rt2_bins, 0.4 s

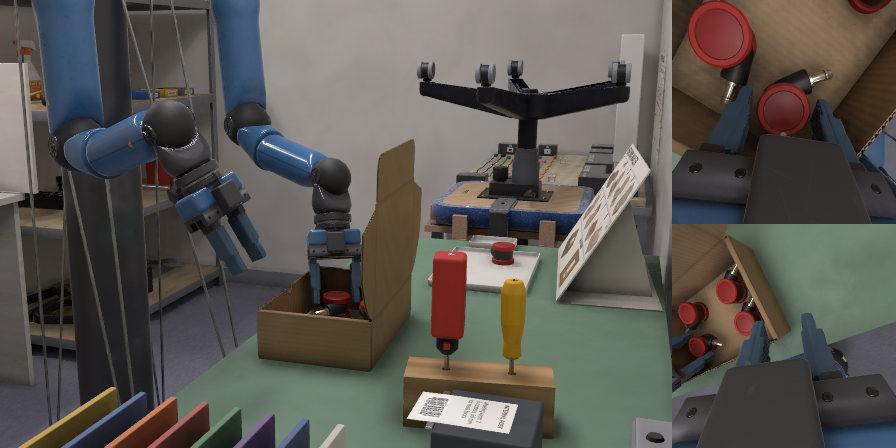R 494 -244 180, 43 23 -88, -1 -97 -26, 35. L 465 32 41, 25 -29 -92, -75 -66 0, 62. Base. Camera 1255 -1111 486, -56 80 -22, 82 57 0

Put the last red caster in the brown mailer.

0 128 128 128 128 128 128 160 130 128 147 128 128 135 88 128 128 128
